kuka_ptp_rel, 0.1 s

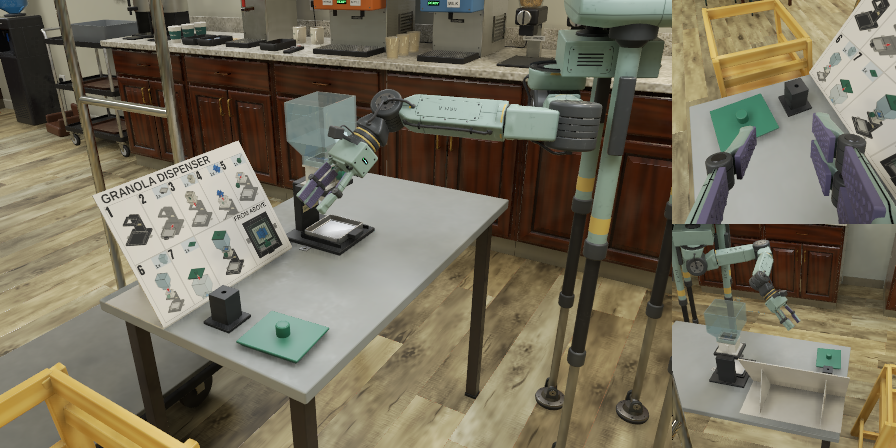R joints -96 98 87 108 128 68 -70, 709 462 223, 52 59 -63, 75 -66 0, 50. Torso joints 615. Base. Camera 375 1539 686, 24 -88 -42, -97 -25 -4

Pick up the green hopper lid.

PTP_REL {A1 1.82, A2 -1.01, A3 1.54, A4 -3.56, A5 1.37, A6 0.66, A7 -1.76}
